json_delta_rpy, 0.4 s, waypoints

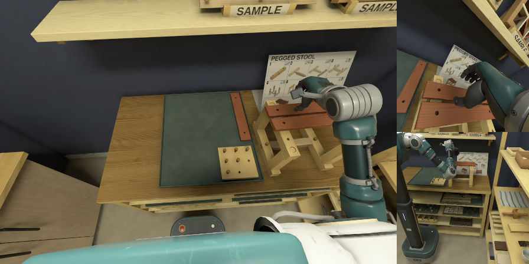R 482 -392 1156, 27 -6 -96, 91 -29 28, 55, tips 15 12 125, 21 82 126, 4 82 125, -13 82 122, -27 84 109. Base. Head -4 59. Camera 120 -18 1584, 51 -3 -86, -7 -100 -1

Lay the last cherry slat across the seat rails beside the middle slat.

{"arm": {"position": {"x": 0.1, "y": 3.6, "z": 0.9}, "rotation": {"roll": -0.2, "pitch": 0.1, "yaw": 0.0}, "index": {"index_x": 0.0, "index_y": 0.7, "index_z": 0.0}, "middle": {"middle_x": 0.0, "middle_y": 0.7, "middle_z": 0.0}, "ring": {"ring_x": -0.2, "ring_y": 0.1, "ring_z": 0.0}, "little": {"little_x": 0.0, "little_y": 0.2, "little_z": 0.0}}, "base": {"forward": -7.3, "left": 96.5, "turn_left": 8.9}}
